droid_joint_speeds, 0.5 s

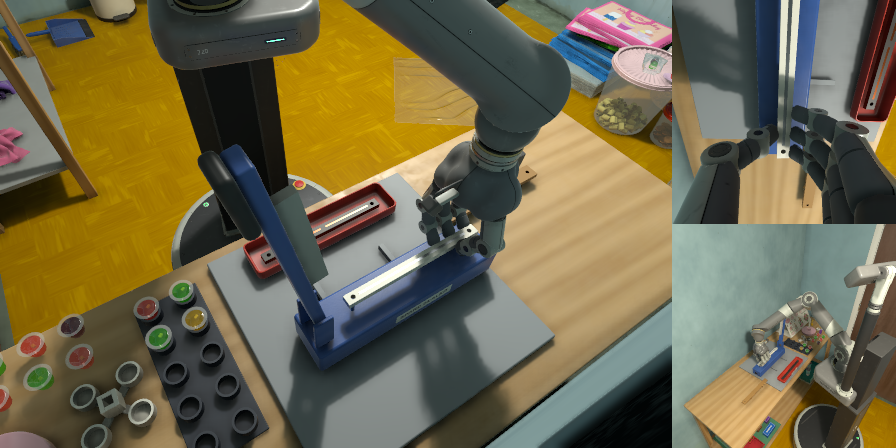R joints 7 57 53 96 -71 68 -149, 555 286 120, -3 -2 -100, -96 -27 3, 12, tips 0 -19 176, 30 17 178, 0 17 178, -30 17 177. Torso joints 795. Base. Camera 893 -7 686, -58 17 -80, 28 96 0

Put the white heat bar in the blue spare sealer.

[-0.01, 0.03, -0.02, 0.00, -0.02, -0.03, 0.02, 1.00, 0.000, 0.000, 0.000, 0.000, 0.000, 0.000, 0.000, 0.000, 0.000, 0.000, 0.000, 0.000, 0.000, 0.000, 0.000, 0.000]
